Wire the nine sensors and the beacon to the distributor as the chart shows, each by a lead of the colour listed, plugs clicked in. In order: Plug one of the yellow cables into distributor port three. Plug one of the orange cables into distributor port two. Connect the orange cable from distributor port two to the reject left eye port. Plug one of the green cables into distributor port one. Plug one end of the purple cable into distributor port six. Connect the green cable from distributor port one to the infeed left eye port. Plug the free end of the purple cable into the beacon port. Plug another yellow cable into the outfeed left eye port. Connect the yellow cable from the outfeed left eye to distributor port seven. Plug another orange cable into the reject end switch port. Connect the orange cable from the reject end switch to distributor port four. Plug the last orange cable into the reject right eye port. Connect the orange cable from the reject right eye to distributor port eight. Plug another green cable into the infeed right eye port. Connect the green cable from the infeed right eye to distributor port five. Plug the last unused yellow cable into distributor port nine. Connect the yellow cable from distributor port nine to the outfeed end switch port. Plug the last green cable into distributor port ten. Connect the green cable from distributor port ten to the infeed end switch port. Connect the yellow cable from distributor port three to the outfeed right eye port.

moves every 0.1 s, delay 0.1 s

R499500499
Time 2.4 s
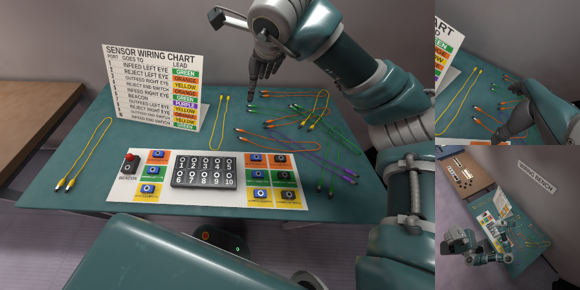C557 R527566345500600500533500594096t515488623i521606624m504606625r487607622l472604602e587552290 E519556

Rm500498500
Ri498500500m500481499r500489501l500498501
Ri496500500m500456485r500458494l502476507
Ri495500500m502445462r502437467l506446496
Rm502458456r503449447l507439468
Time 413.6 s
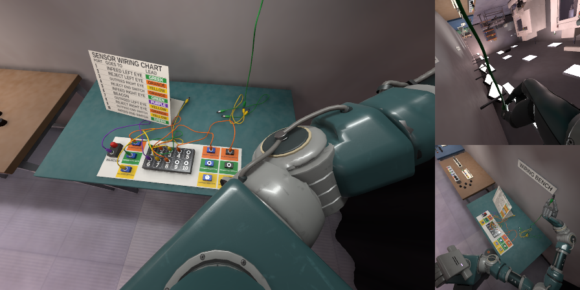C564 R527477385445443561424505436001t513535624i516558626m506545562r490543555l478542550e597515294 E456564

hold
hold
hold
hold
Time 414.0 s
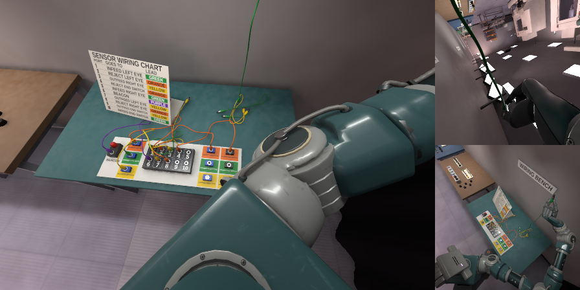C564 R527477385445443561424505436001t513535624i516558626m506545562r490543555l478542550e597515294 E456564

hold
hold
hold
hold
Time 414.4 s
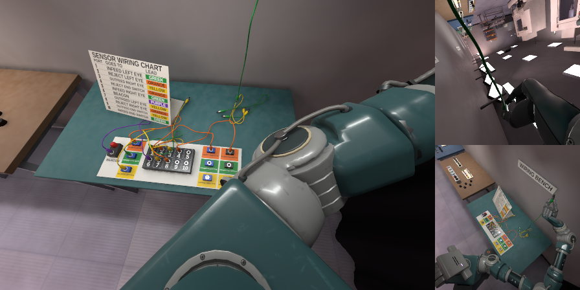C564 R527477385445443561424505436001t513535624i516558626m506545562r490543555l478542550e597515294 E456564

hold
hold
hold
hold
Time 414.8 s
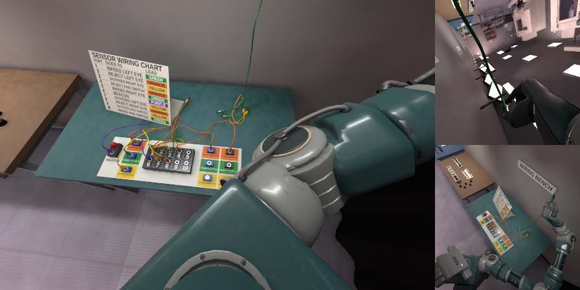C564 R527477385445443561424505436001t513535624i516558626m506545562r490543555l478542550e597515294 E456564

hold
hold
hold
hold
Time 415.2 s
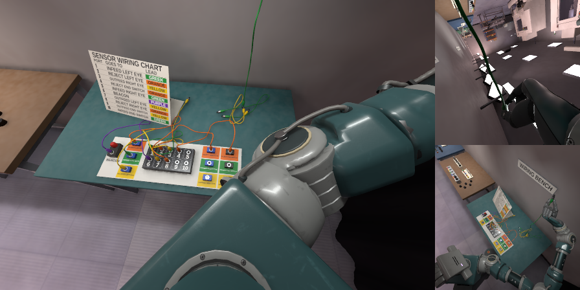C564 R527477385445443561424505436001t513535624i516558626m506545562r490543555l478542550e597515294 E456564

hold
hold
hold
hold
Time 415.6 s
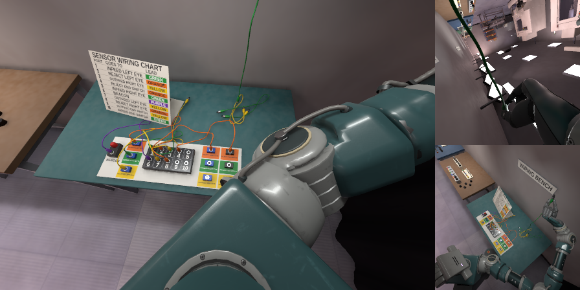C564 R527477385445443561424505436001t513535624i516558626m506545562r490543555l478542550e597515294 E456564

hold
hold
hold
hold
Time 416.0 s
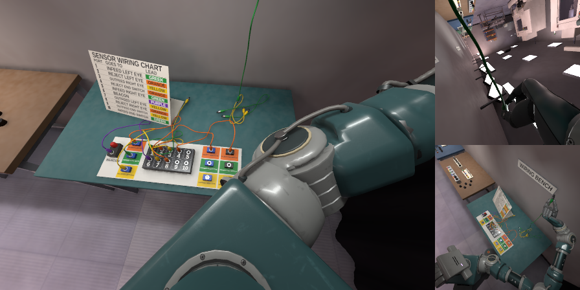C564 R527477385445443561424505436001t513535624i516558626m506545562r490543555l478542550e597515294 E456564

hold
hold
hold
hold
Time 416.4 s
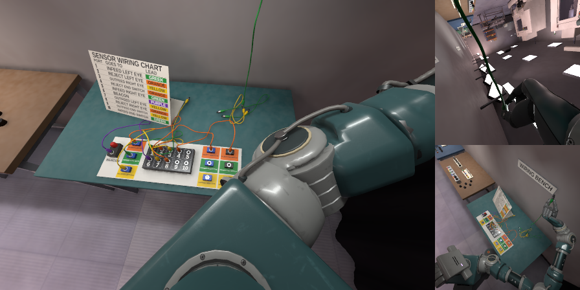C564 R527477385445443561424505436001t513535624i516558626m506545562r490543555l478542550e597515294 E456564

hold
hold
hold
hold
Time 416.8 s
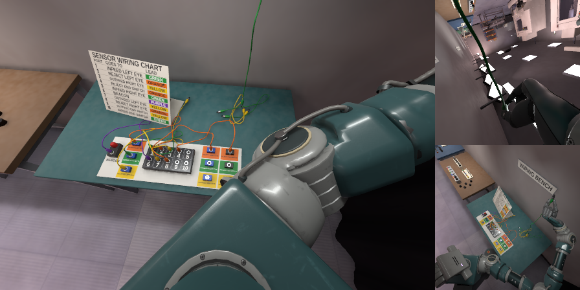C564 R527477385445443561424505436001t513535624i516558626m506545562r490543555l478542550e597515294 E456564

Rt505526489
hold
hold
hold
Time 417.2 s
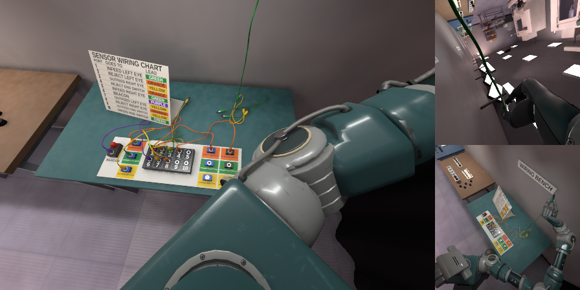C564 R527477385445443561424505436001t513535624i516558626m506545562r490543555l478542550e597515294 E456564

hold
hold
hold
hold
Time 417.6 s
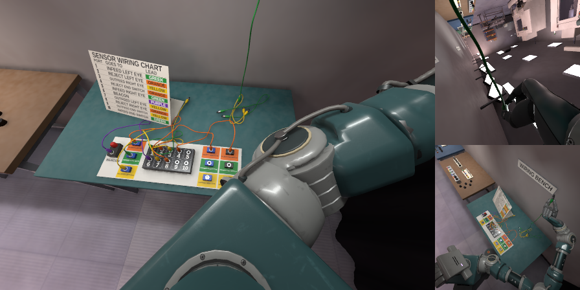C564 R527477385445443561424505436001t513535624i516558626m506545562r490543555l478542550e597515294 E456564

hold
hold
hold
hold
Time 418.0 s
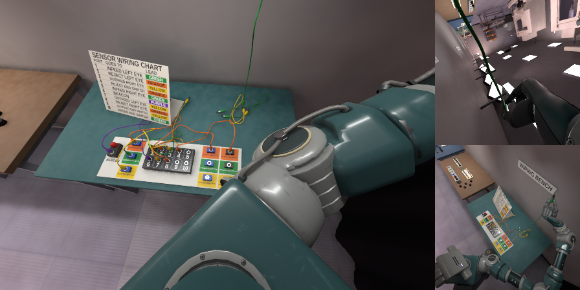C564 R527477385445443561424505436001t513535624i516558626m506545562r490543555l478542550e597515294 E456564

R485500501500501499500
R471501504499502499500
R464502506498502499500
R463502506497503499500e492496512
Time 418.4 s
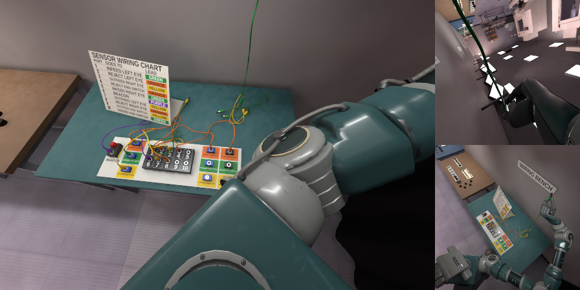C564 R521478387445444562423506437001t513535624i516558626m506545562r490543555l478542550e596515296 E456564

R463502505497505498500
R464503504496505498500
R465504503495506498500
R465506504495507498500
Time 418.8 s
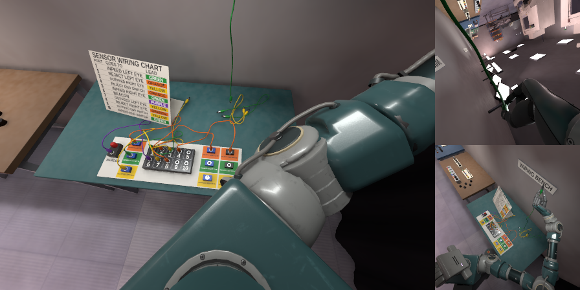C564 R506479390448449568419505441001t513535624i516558626m506545562r490543555l478542550e593513301 E456564

R465509504494507498500e491500513
R467513504493507498500e492502514
R469517502493507498500e494510517
R473521502493506499500e496520520
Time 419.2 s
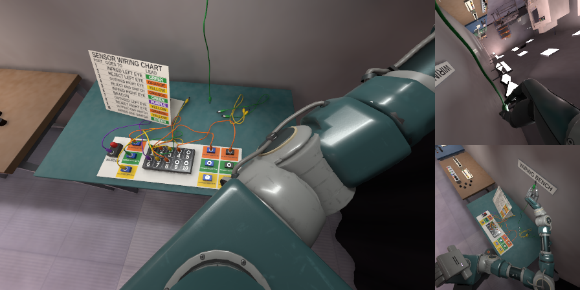C564 R491484393454457578414502450001t513535624i516558626m506545562r490543555l478542550e589513307 E456564

R479526501493506499500
R485530500493506499500
R492532498493506499500t505519493i504480492
R497532497493505499500t504512496i502487495
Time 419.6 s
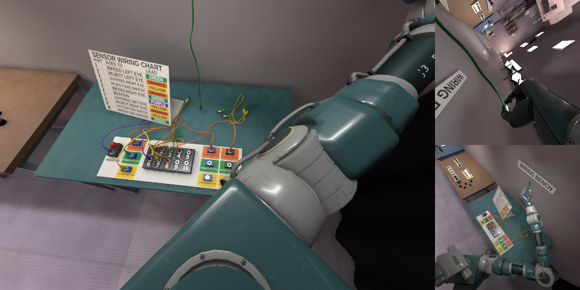C564 R482496395461467586409499458001t513535624i516558626m506545562r490543555l478542550e589527317 E456564

R498528494494504499500
R499523492496502499500i498486495
R500520491496502499500t504514496
R503524490496502499500t503513496i502487496
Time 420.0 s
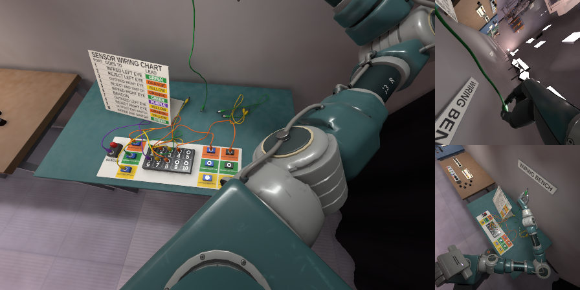C564 R481509394466475590407497464002t514535624i516559626m506545562r490543555l478542550e589544321 E456564

R504530487496501499500
R506532484495500499500
R507532482495500499500
R508531481496498498500t502513496
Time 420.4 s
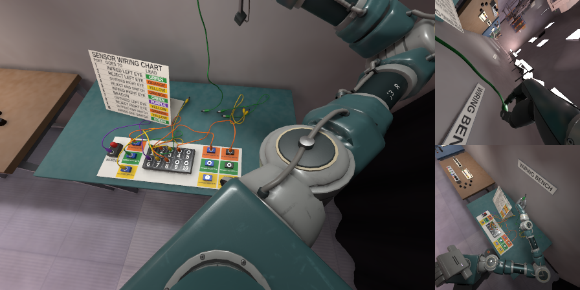C564 R483521389467481592406496466002t515535624i516559626m506545562r490543555l478542550e593546317 E456564

R508529480496496497500
R509528479496495497500i502486495
R510528478497494498500t501513496
R510527477499491500500t502516495i503484494l500500501
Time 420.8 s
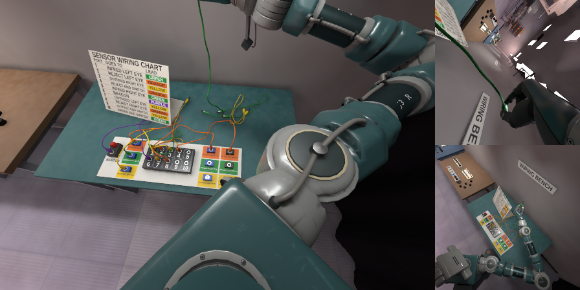C564 R487534381462488592408497461002t514535624i516559626m506545562r490543555l478542550e599548308 E456564

R510526477501489501500t502519494i503481493
R510527477502488501500t503521492i504479491
R510527477503487501500t503524491i504476490
R510527478503487502500t503526489i503474488
